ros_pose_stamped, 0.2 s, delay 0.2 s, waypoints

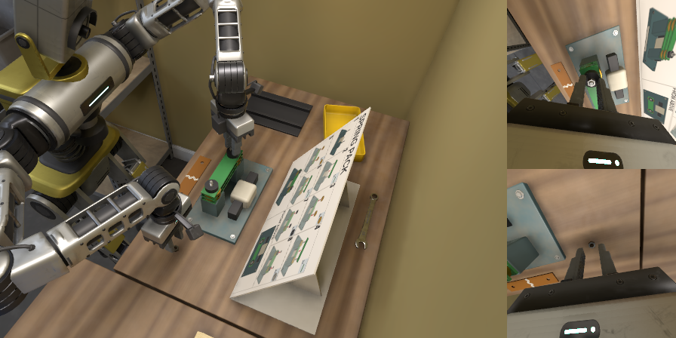R 382 -185 43, 0 0 -100, -8 -100 0, 26. L 423 62 127, 0 0 -100, 84 -55 0, 21. Base. Camera 686 -518 823, -21 59 -78, 93 36 2
right_pose: {position: {x: 0.3821, y: -0.1851, z: 0.0428}, orientation: {x: -0.999, y: 0.041, z: 0.002, w: 0.001}}
right_gripper: {position: 0.0263}
left_pose: {position: {x: 0.4225, y: 0.0623, z: 0.1266}, orientation: {x: -0.880, y: -0.474, z: 0.000, w: 0.000}}
left_gripper: {position: 0.0213}
base: {forward: 0.0000, left: 0.0000, turn_left: 0.000}

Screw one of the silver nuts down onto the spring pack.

right_pose: {position: {x: 0.3820, y: -0.1848, z: 0.0429}, orientation: {x: -0.999, y: 0.044, z: 0.001, w: 0.001}}
left_pose: {position: {x: 0.4224, y: 0.0618, z: 0.1261}, orientation: {x: -0.801, y: -0.599, z: 0.000, w: 0.000}}
left_gripper: {position: 0.0003}
